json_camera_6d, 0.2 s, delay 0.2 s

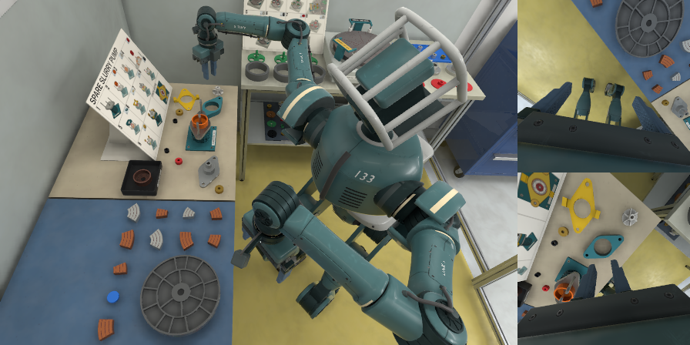R -185 -374 1181, -7 61 79, 66 -56 50, 27. L 11 179 677, -8 61 79, -61 -66 45, 110. Base. Camera 889, 8 -61 -79
{"right": {"position": [-0.185, -0.374, 1.181], "rotation": [-0.749, -0.553, 0.365, 0.659, -0.563, 0.499], "gripper": 0.027}, "left": {"position": [0.011, 0.179, 0.677], "rotation": [-0.791, 0.443, -0.422, -0.607, -0.657, 0.448], "gripper": 0.110}, "base": [0.000, 0.000, 0.000]}

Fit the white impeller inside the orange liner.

{"right": {"position": [-0.180, -0.393, 1.298], "rotation": [-0.714, -0.583, 0.388, 0.697, -0.536, 0.477], "gripper": 0.027}, "left": {"position": [0.011, 0.180, 0.677], "rotation": [-0.791, 0.443, -0.422, -0.607, -0.657, 0.448], "gripper": 0.110}, "base": [0.000, 0.000, 0.000]}
